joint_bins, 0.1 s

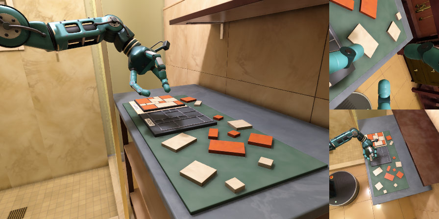R joints -10 22 75 -32 -65 144, 571 -86 158, 7 -81 -59, -84 -37 40, 60, tips 0 -39 152, 33 19 152, -33 19 152. Torso joints 812. Base. Camera 328 -600 271, 43 85 -31, 89 -46 -5

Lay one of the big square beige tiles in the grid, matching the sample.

128 129 125 128 129 129 105 128 128 128 128 128 128 128 128 128 128 142 128 128
